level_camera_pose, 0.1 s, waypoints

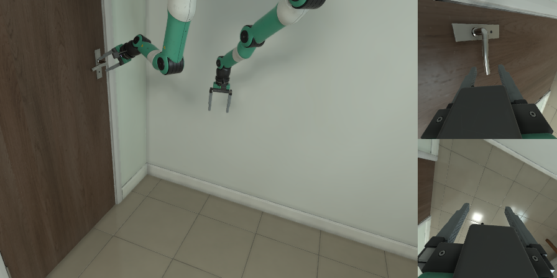R 117 685 1461, 0 100 0, 100 0 -4, 80. L -442 500 1451, -78 54 31, 52 84 -15, 48. Base. Camera 1548, 5 51 86, 100 -10 0
R529671615500600500600500496080 L389625613422554531552584485048 B500500500

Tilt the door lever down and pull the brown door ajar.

L387624612421553530552584486048
